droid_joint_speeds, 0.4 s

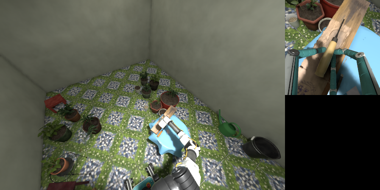R joints 20 48 -20 74 -164 59 -6, 573 -584 456, 32 -48 -82, -91 -39 -13, 16, tips 0 -27 198, 8 5 200, -3 5 198. Torso joints 216. Base. Head -28 50. Camera 197 -43 1732, 57 -30 -77, -47 -88 0

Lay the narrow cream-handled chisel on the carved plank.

[0.00, 0.00, 0.00, 0.00, 0.00, 0.00, 0.00, 0.82, 0.000, -0.059, 0.011, -0.007, -0.007, -0.003, 0.000, 0.000, 0.000, 0.000, 0.000, 0.000, 0.000, 0.00, 0.00]
